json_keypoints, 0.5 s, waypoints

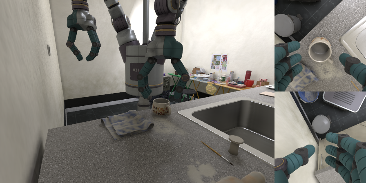R 552 -198 253, 1 0 -100, -35 94 0, 28, tips 0 -29 232, 37 27 234, 0 27 234, -37 27 234. L 637 267 105, 1 -1 -100, -4 100 -1, 105, tips 0 68 232, 37 -66 235, 0 -65 235, -37 -66 235. Camera 1263 363 288, -91 -31 -28, -32 95 0
{"right": {"points": [551.1, -198.1, 372.6, 560.2, -220.5, 252.6, 543.6, -175.5, 252.5], "thumb": [0.0, -29.5, 232.0], "index": [36.8, 27.0, 234.5], "middle": [0.0, 26.8, 234.4], "ring": [-36.8, 27.1, 234.4]}, "left": {"points": [636.1, 267.7, 225.1, 634.3, 329.2, 104.7, 639.4, 204.6, 105.5], "thumb": [0.0, 67.8, 231.9], "index": [36.8, -65.7, 234.6], "middle": [0.0, -65.2, 234.5], "ring": [-36.8, -65.6, 234.6]}}

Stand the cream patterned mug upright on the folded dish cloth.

{"right": {"points": [551.3, -198.3, 372.5, 560.4, -220.6, 252.5, 543.8, -175.6, 252.4], "thumb": [0.0, -29.6, 232.0], "index": [36.9, 27.1, 234.4], "middle": [0.0, 27.7, 234.6], "ring": [-36.9, 26.9, 235.1]}, "left": {"points": [634.7, 266.1, 167.3, 632.9, 328.1, 47.1, 637.7, 203.2, 47.6], "thumb": [0.0, 68.3, 232.0], "index": [36.9, -65.7, 234.7], "middle": [0.0, -65.6, 234.5], "ring": [-36.9, -65.7, 234.6]}}
